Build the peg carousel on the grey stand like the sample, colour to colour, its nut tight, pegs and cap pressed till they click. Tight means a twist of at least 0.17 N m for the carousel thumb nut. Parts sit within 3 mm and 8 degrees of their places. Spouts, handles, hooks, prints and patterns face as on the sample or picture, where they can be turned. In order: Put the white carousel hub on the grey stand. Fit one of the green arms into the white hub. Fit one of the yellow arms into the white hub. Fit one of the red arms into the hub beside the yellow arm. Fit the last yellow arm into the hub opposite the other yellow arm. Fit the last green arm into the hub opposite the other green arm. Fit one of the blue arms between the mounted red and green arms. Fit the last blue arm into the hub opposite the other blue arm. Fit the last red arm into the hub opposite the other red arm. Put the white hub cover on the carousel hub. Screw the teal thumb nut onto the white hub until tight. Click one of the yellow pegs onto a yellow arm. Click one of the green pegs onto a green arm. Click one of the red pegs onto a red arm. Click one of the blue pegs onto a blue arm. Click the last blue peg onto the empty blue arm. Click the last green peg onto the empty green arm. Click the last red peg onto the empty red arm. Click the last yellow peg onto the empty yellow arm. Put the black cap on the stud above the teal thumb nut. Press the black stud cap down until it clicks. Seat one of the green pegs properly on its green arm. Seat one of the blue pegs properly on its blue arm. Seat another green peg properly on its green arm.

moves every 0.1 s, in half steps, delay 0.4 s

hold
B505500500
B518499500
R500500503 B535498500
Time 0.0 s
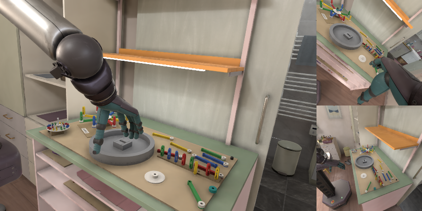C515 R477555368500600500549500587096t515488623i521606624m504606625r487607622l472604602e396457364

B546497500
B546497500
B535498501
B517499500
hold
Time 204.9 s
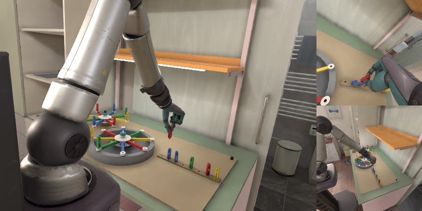C515 R518576458505600504576494565000t515536624i517556625m507544564r490540557l479540552e477465375

R346500578501486502500e466522558
R346504578500486500500
R346508578500488500500
R346528578502488499500
R348552577503488501500
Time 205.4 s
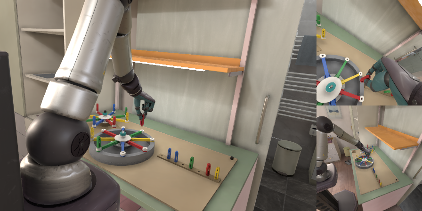C515 R486572474504600504570495572000t515536624i517556625m507545563r490542556l478542551e471466380

R358574570502488499500
R373582564500490500500
R406568545500492500500
R440546528
R472522512
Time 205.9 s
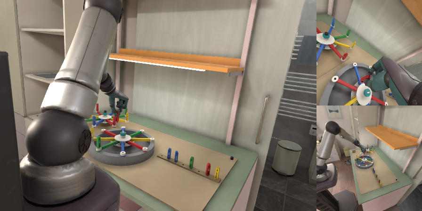C515 R454578491503600504563495578000t515536624i517556625m507545563r490543556l478542551e463474395

hold
hold
hold
hold
hold
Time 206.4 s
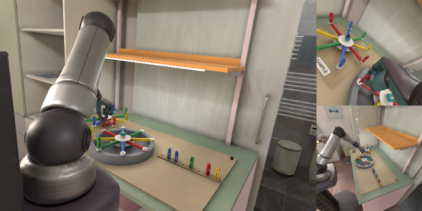C515 R438589499503600504560495580000t515536624i517556625m507545563r490543556l478542551e455486409

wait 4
Rt504517494
hold
hold
R500498496502508499500
R501500493503514497500
R500504491503514497500
R501506493e482506503
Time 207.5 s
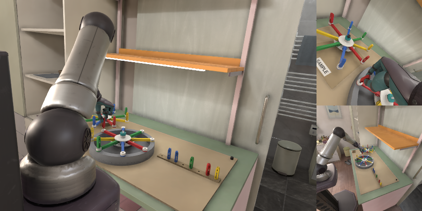C515 R438589499503600504559495580000t516536624i517556625m507545563r490543556l478542551e455487409

R500510496
R501514497
R500518496
R500520496
R499524494
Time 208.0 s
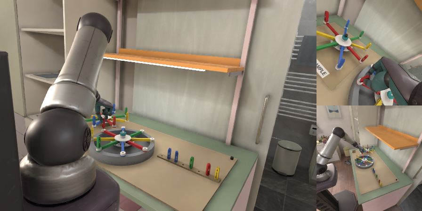C515 R438590499505600505565493576000t516536624i517556625m507545563r490543556l478542551e452487410

R499526494
R499528494
R499528494t501516494i502483493
hold
hold
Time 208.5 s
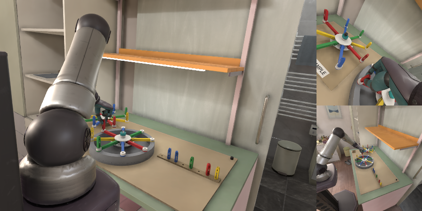C515 R438592499505600506565492576000t516536624i517556625m507545563r490543556l478542551e451488410

hold
hold
R501518493t501511496i502487495
R501514493t501504499i501495499
R501494493t500499500i500501500
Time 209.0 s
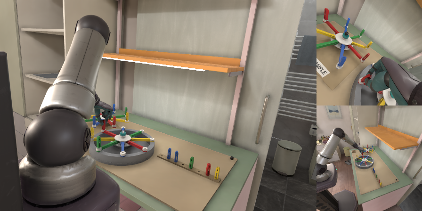C515 R437593499505600506565492576000t515537623i516557625m507545563r490543556l478542551e451489411

R502472495t500497500i500503500
R506454493t500495500i499504499
R513444490500496500500t500489500i499510499m500498503r500498504l500498504
R538456477500492500500t500490501i499509500m500497505r500499504l500499503
R567476464500484500500t501494501i500506500m500500506r500498507l501498506
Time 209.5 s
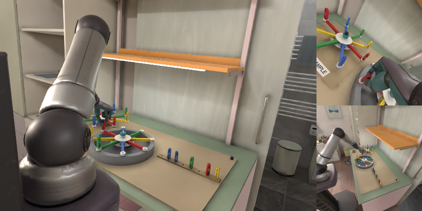C515 R437593498505600505565492576001t515536623i516559626m507545563r490543556l478542551e451489411

R601492447499478503500m500500504l501499503e551450447
R626496434499472503500r500500504l500500502
R640498426499468503500m500500502r500500502l500500502
R648498423500466500500m500500502r500500502
R648498423500466500500m500500502
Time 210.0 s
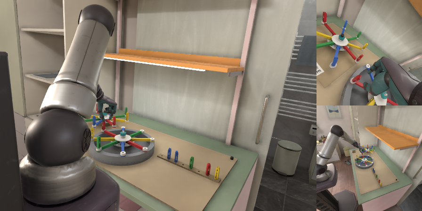C515 R444585495505600505560493579016t515525624i515569625m507543568r490541561l478540555e456483405

R648498423500466500500m500500502r500500502l500500502
R639498424498468501500m500500502
R633500429500470500500m500500502e540484457
R631500430500470500500m500500502e519488472
R637500428498470501500e520494480
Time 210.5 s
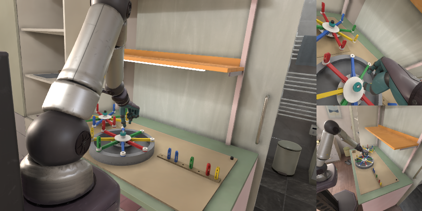C515 R473585481503600506541493591016t515525624i515569625m507543571r490540565l478539558e468472391

R644508425498468501500
R648520423498466501500m499500501
R640542426498468501500
R624558433500472500500
R594558451501478502500
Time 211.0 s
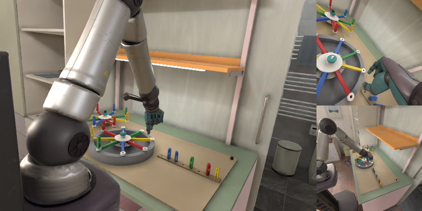C515 R501585466502600506520494598016t515525624i515569625m507543573r490541566l478540560e476469382

R562544467500486500500
R531524482
R511510491
hold
hold
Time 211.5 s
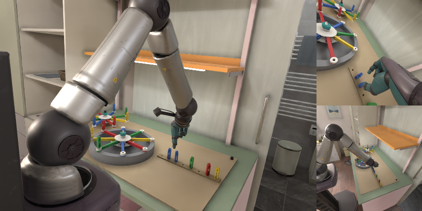C515 R527595453500600505499495600016t515525624i515569625m506543574r490541566l478540560e493475381

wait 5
R497500499
hold
hold
hold
R500502500t500501500
R498516501501498502500t500505500i500497500
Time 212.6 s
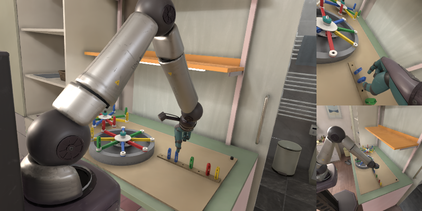C515 R530597452500600505497495600016t515525624i515569625m506543574r490541566l478540560e497477382

R499532503
R499538503503498501500i500497500
R500536500t500504500i500496500
R501524497
R499516498t500503500i500496500
Rt500504500i500496500
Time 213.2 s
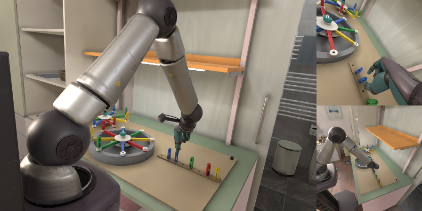C515 R530599452500600505497495600011t515529624i516567625m506543574r490541566l478540560e498479382

Ri500496500
Rt499504500i500496500
Rt499504500i500496500
Rt500502500i500497500
Rt501505498i501494498m500500499r500500499
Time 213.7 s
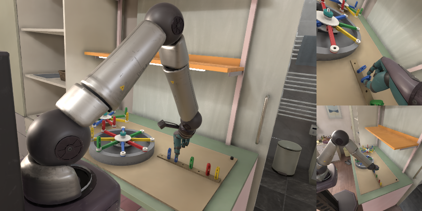C515 R530605452500600506496494600004t516533624i516563625m506543574r490541566l478540560e502482383

R499492498t502512496i502488496m501500497r500500497l501500498
R499482498t502517493i503484493
R489458496500492500500i502485494m500500497r500500497l501501497
R475428493500478500500t501517494i502484494m500500497r500500497
R447416488501454502500m500500497r500500497l501500498
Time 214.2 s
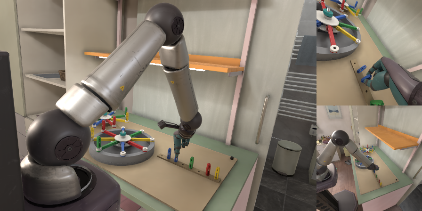C515 R530605452500600506496494600000t515536625i516559626m506543574r490541566l478540560e503482383

R419426483501428502500t502516494m500500497r500500497l500500498
R394454476501406502500m500500497r500500497l500500498e473484499
R378476474501392502500
R369492474501386502500m500500497r500501497l500501498
R367496475502384504500
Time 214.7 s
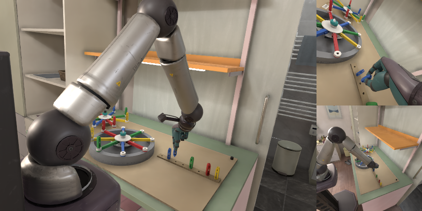C515 R526595452499600506486494599000t515537624i516558625m507543569r490541562l479540556e497477381

R367500475500382504500
R367500475500382504500m500501498r500501498l500501498
R371500475499386503500e472518551
R381500477499396503500
R405498482499416503500
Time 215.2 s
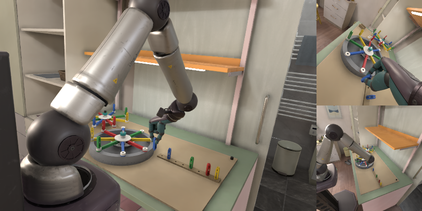C515 R502589447495600504424493564000t515538624i516558625m507544565r490541558l478541553e493475382

R435500487499442503500
R465498494499468503500
hold
hold
hold
